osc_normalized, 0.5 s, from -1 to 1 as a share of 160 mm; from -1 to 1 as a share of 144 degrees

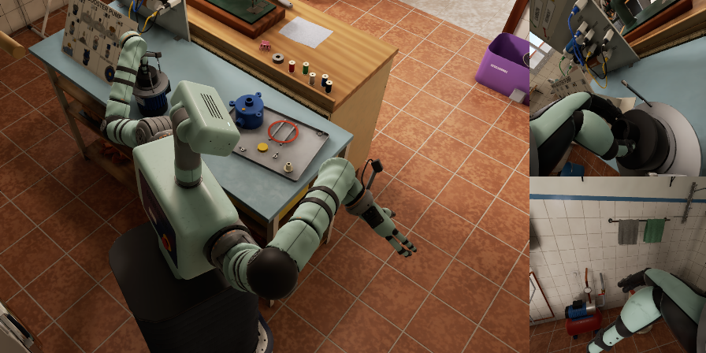R 369 -392 480, 68 -20 -71, -26 -96 2, 81, tips 13 -10 103, 18 89 104, 3 90 105. L 171 751 207, 0 0 -100, -33 -94 0, 27, tips 13 -19 104, 20 -58 105, 5 -59 105. Base. Camera -208 -745 1438, 32 53 -79, 86 -51 1

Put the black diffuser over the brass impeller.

[0.000, 0.000, 0.000, 0.000, 0.000, 0.000, -1.00, 0.000, 0.000, 0.000, 0.000, 0.000, 0.000, 0.000, 0.000, 0.000, 0.001, -0.004, -0.022, 0.000, 0.000, 0.000, 0.68, 0.000, 0.000, 0.000, 0.000, 0.000, 0.000, 0.000, 0.000, 0.000, 0.000, 0.000, 0.000]
